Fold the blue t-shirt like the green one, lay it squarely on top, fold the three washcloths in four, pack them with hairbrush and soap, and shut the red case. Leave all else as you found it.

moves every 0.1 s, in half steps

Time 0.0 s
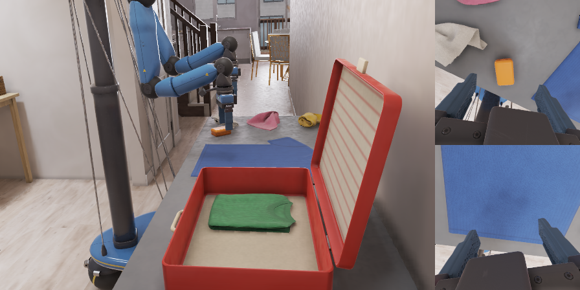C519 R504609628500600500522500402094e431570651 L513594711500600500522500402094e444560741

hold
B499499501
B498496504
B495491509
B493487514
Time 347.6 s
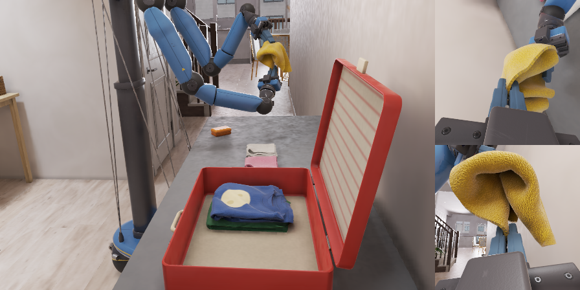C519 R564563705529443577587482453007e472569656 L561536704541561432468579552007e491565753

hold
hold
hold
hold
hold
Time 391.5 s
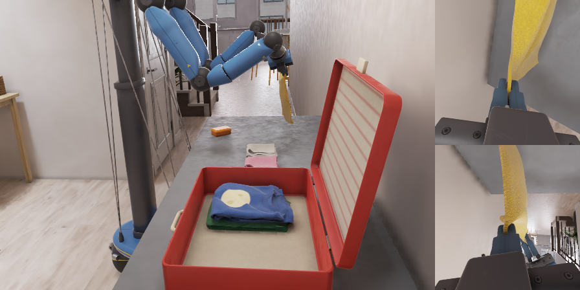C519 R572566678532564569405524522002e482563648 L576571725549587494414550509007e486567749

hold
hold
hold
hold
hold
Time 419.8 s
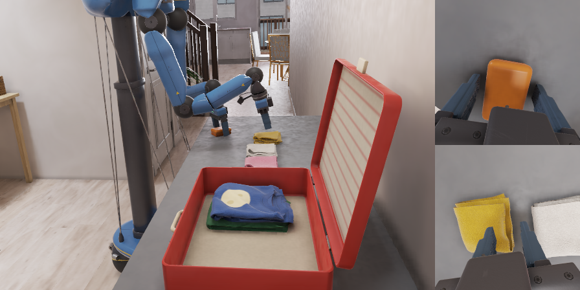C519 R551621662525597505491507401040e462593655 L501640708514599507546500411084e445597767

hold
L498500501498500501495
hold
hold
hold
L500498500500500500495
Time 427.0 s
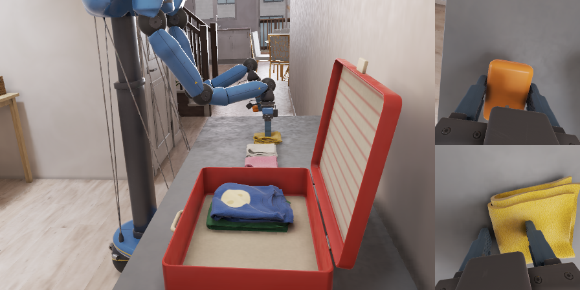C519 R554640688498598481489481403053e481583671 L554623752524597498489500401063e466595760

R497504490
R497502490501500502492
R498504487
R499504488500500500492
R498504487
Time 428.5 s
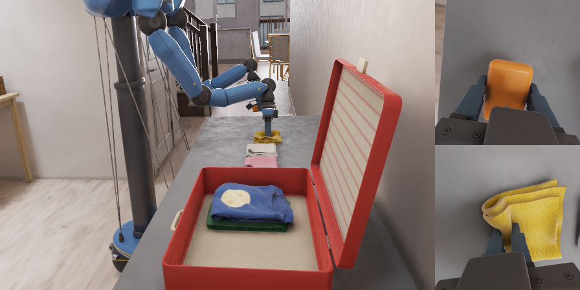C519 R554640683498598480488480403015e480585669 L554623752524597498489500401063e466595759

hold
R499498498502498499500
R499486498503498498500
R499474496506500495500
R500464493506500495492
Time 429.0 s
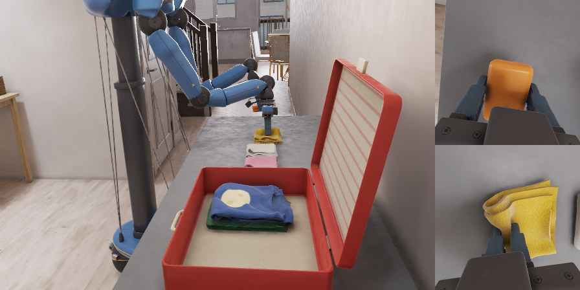C519 R554636683501599484489484402014e478586668 L554623752524597498489500401063e466595760

R501460492507498492500
R501458492506498491500
R503460488507498490500
R507462485508500487500
R509462481508500487495
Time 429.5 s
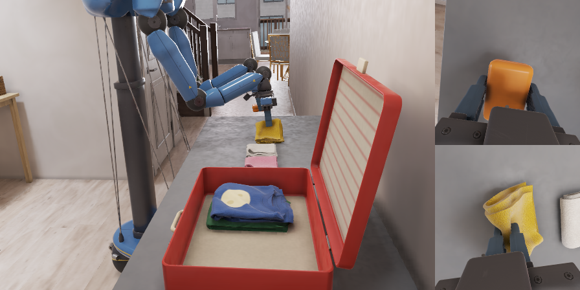C519 R555624679511599490488491401013e475588665 L554623752524597498489500401063e466595760

R509464478508498487500
R509472481507498490495
R506480488504500492500
R502490493502500496500
hold
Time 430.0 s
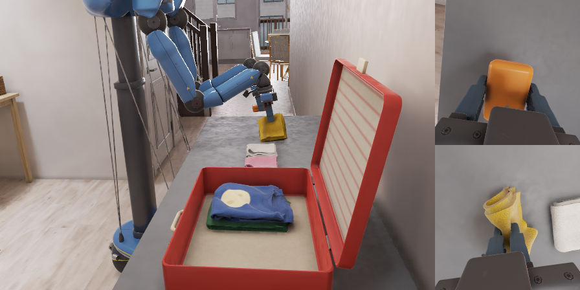C519 R556619675518598494489496401013e473589662 L554623752524597498489500401063e466595760

R500500500
hold
hold
hold
hold
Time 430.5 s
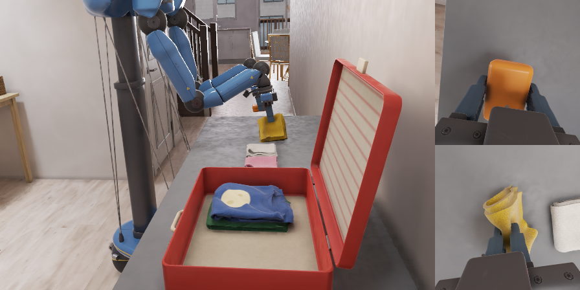C519 R557619675518598494489496401013e473589662 L554623752524597498489500401063e466595760

R500498500
R500492500e500494500 L500490500e500492500
R500478500e499480498 L500478500e500480500
R500464500502500499500e499466498 L500464500e500466500
R498454501e500460500 L497454500e500460500
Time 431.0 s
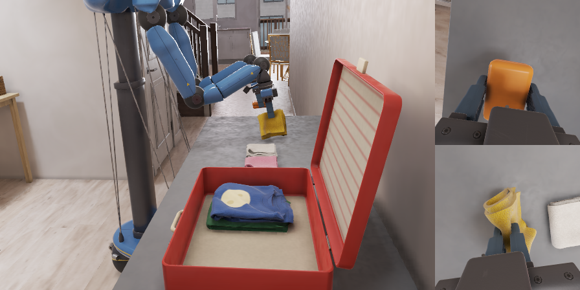C519 R557613675518598495489497401013e473585662 L554617752524597498489500401063e466591760

R497450500e503458500 L497448500e503460500
R498454501e503460500 L500454500e503460500
R500458500e503460500 L500458500e502460499
R500460500e500460500 L500460500e500460500
R500460500e500460500 L500460500e500460500
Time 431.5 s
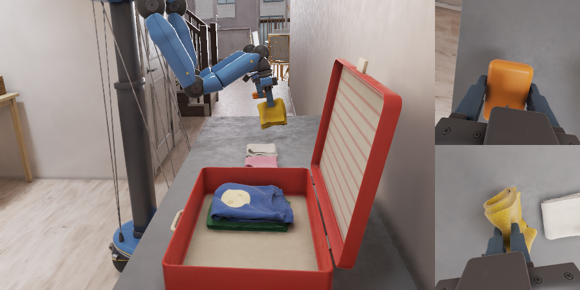C519 R557600675518598495489497401013e473573662 L554605752524597498489500401063e467580759

R500460500e500460500 L500460500e500460500
R500460500e500460500 L497458500e500460500
R500460500e500460500 L497460500e498460501
R500460500e500460500 L500460500e500460500
R500466500e497462500 L500466500e497460500
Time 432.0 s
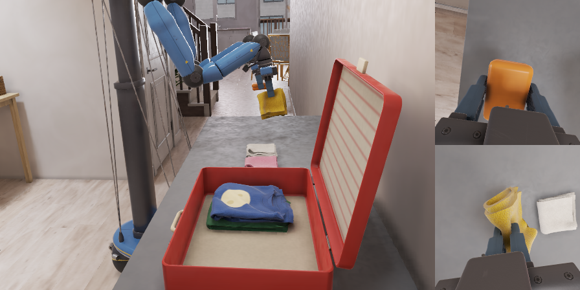C519 R557589675518598495489497401013e473562662 L554593752524597498489500401063e467569759

R500478500e494468499 L500478500e494466499
hold
hold
hold
hold
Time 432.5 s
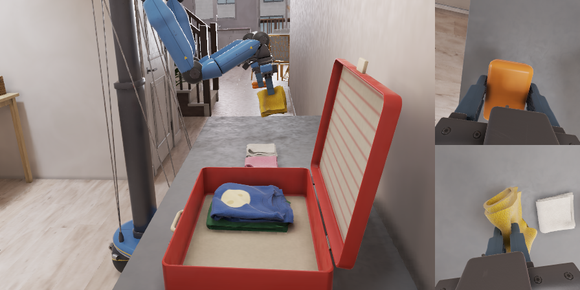C519 R557588675518598495489497401013e473558662 L554592752524597498489500401063e466564760

hold
hold
hold
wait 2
R498496491 L500498483
R499494478500498500500 L502498462500498500500
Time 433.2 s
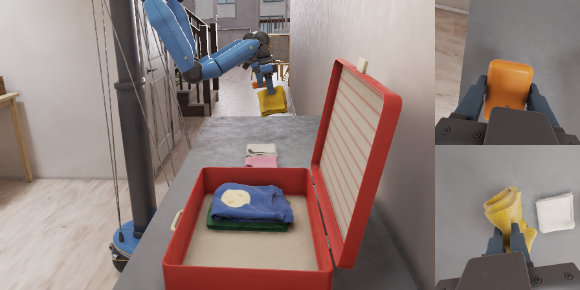C519 R557588675518598495489497401013e473558662 L554592751524597498489500401063e466564759

R498492464500496500500 L503498443501498502500
R500488453500496500500 L504498428500496503500
R500488450500496500500 L503498420
R502488452500496500500 L505498419498496501500
R500486453500496500500 L503500420500496503500
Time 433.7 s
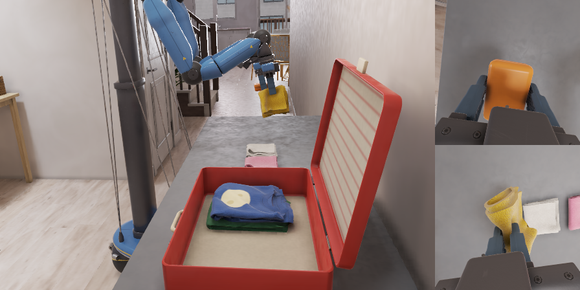C519 R557585663519598495492497400013e473558658 L556592731522597499492500400063e471563754

R500486453500496500500 L505498422500496503500
R500488453500494500500 L505498422498496501500
R502488452500494500500 L505498422498496501500
R502488452500496500500 L505498422500496500500
R499488451500496500500 L503498420500496500500
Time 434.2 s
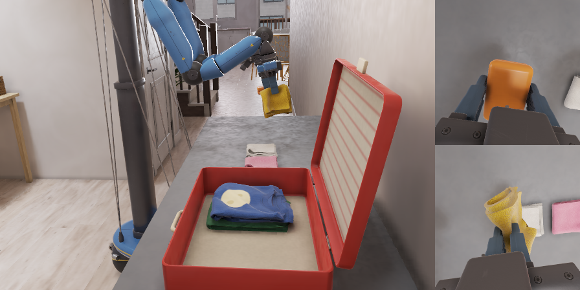C519 R557582649519598496497497400013e474558653 L557592710521598500497500400063e478560746

R499486451499494498500 L503498420500496503500
R500486456 L504498425500496503500
R501490464500496500500 L504498438498496501500
R501492474 L502498456
R501496487 L500498480
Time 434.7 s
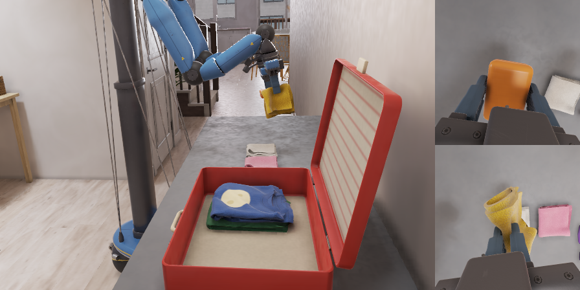C519 R557579638519598497500497400013e475557649 L558592691519598500500500400063e484555736

R499498498 L499498496
R498498501
hold
hold
R500500500500498500500
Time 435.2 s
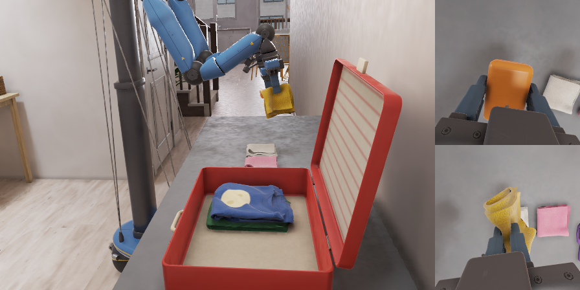C519 R557579638519598497500496400013e475557649 L558592690519598500500500400063e484555736

hold
hold
R498498501 B500497500
B500493499
B501488499
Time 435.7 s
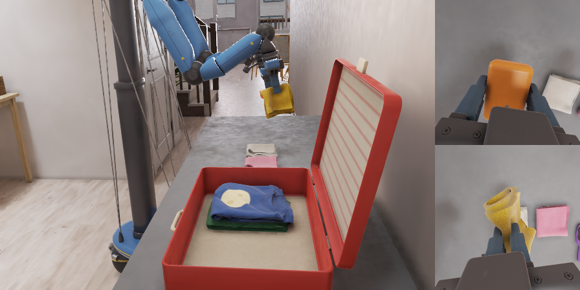C519 R557579637519598496501496400013e475557647 L558592689519598500500500400063e484555734

B501483498
B502478498
B502474497
B502471497
B502467496
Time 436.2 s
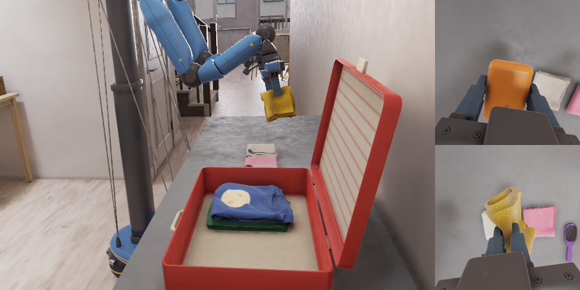C519 R556579622519598496500496400013e474557634 L557592675519598500499500400063e484555721

B502463496
B502459496
B502455496
B503452495
B503449494
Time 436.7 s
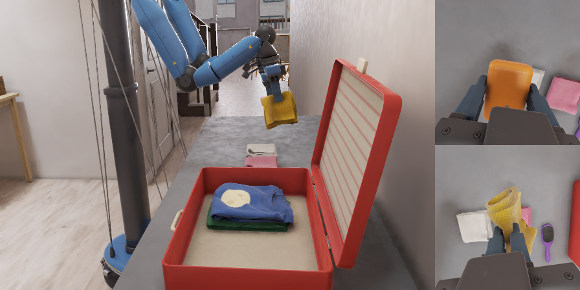C519 R552579597519598496498496400013e471557610 L555592649519598499497500400063e482555696

B503446494
B504444494
B504442494
B503441494
B503439494
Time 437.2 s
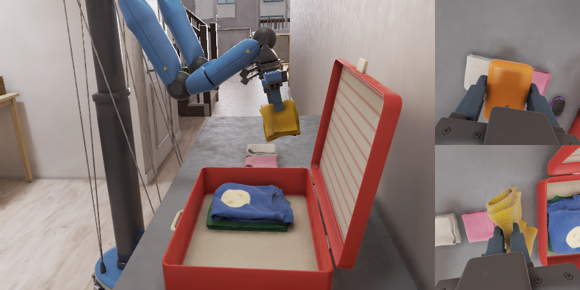C519 R548579562519598496496496400013e466557577 L551592614519598499495500400063e480555663

B504438494
B504436493
B504437493
B504437493
B503437493
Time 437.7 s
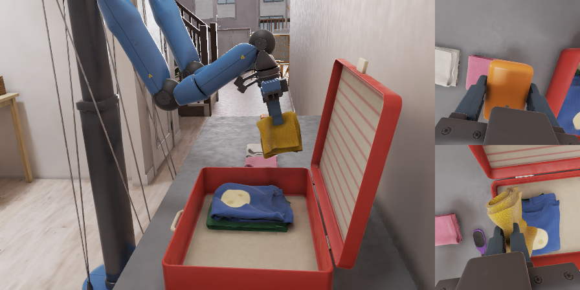C519 R541579523519598495493496400013e460557540 L546592575519598499492500400063e476555626

B503437494
B504438494
B504440494
B503441493
R501500502500502500500 B503443494
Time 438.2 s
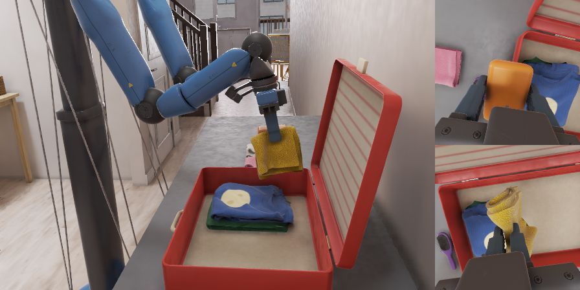C519 R534579485519598495491496400013e453557505 L540592538519598498490500401063e471555591

B503446494
B503448495
B503451495
B503454495
B503458495
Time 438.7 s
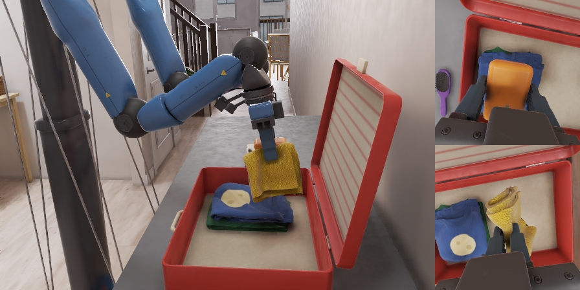C519 R527579455519598494488496401013e447557476 L535592507519598498488500401063e467555561

B502461496
R500498503 B502465496
B502469497
B502473497
B501477498
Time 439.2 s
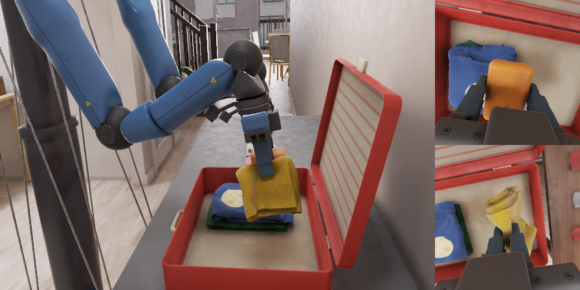C519 R522579434519598494487497401013e443557457 L531592486519598497486500401063e464555541

B501481498
B501486498
B501491499
B500496500
hold
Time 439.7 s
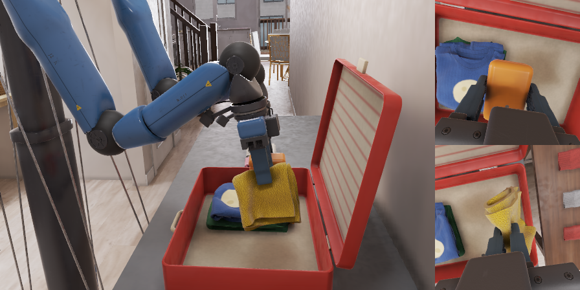C519 R520579427518598494486497401013e441557450 L529592478519598497486500401063e462555534

hold
hold
hold
hold
hold
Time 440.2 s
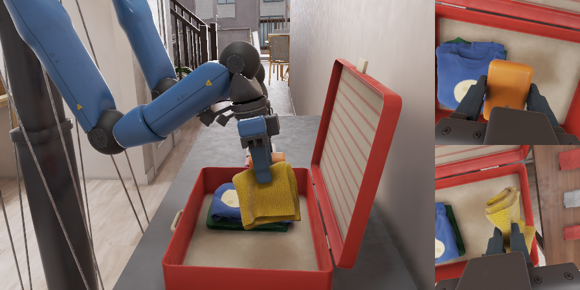C519 R520579427518598494486496401013e441557450 L529592479519598497486500401063e462555535

hold
hold
L500500500
R506500501500500503500 L507506492
R514500499 L514512482501498502500
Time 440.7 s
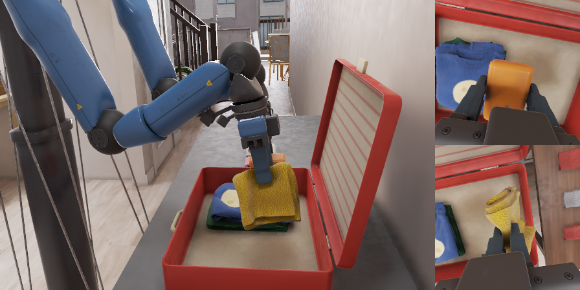C519 R521579427518598494486496401013e442557450 L530593478519598497486500401063e463555534

R522500496499500506500 L523520471500498503500
R529502496499498508500 L532526462500498503500
R532502496497498510500 L534528462500496503500
R530502497499500508500 L533528463500496503500
R523500498499500506500 L525522469
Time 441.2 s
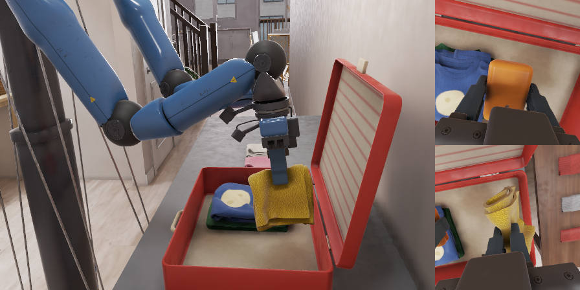C519 R529580426510599493488494401013e451552448 L538601469516599498489500401063e471547526

R514498499498498504500 L516514478
R506498501 L507506490500500500500
hold
hold
hold
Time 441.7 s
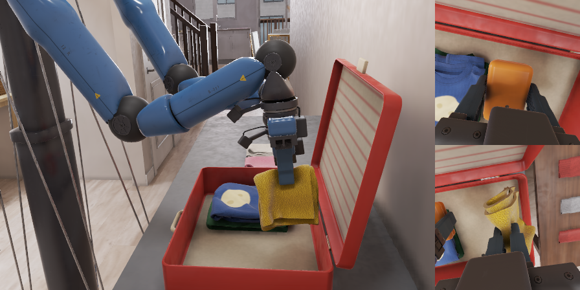C519 R531580426509599492489493401013e453550448 L540603466516599498489500401063e474544523

hold
hold
R500502500 L500502500
R500514500e503512500 L500514500e500514500
R498528501e503530500 L500528500e500532500
R498542501e502540499 L498540501e500542500
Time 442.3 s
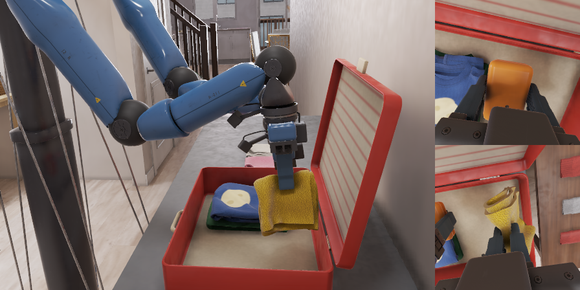C519 R531583426508599492489493401013e453553448 L540606466516599498489500401063e474547523

R500550500e500542500 L500550500e500540500
R500546500e500540500 L500546500e500540500
R499540498e502538499 L499538498e500540500
R499534498e502538499 L497534500e500540500
R498534501e503538500 L498536501e500540500
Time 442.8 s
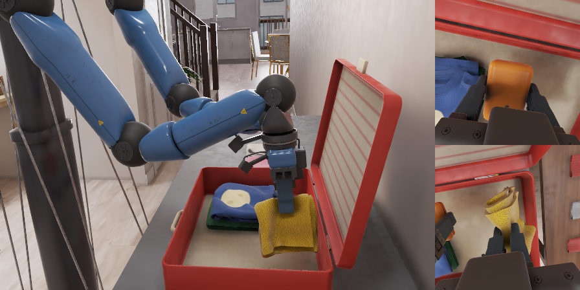C519 R531596426508599492489493401013e453565448 L540619466516599499489500401063e474559523

R498536501e503538500 L500538500e500540500
R500538500e503538500 L500538500e500540500
R500534500e504538499 L500532500e500540500
R500520500e506528498 L500518500e500532500
R498504501
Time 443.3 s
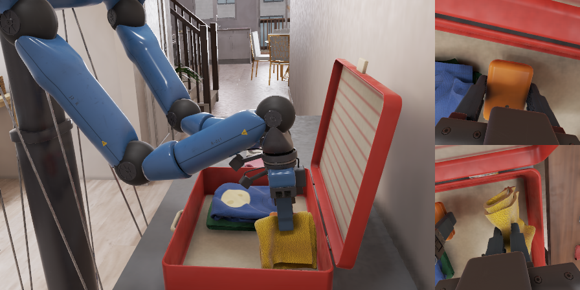C519 R531605426508599492489493401013e453575448 L540628466516599498489500401063e474569523

hold
hold
hold
hold
hold
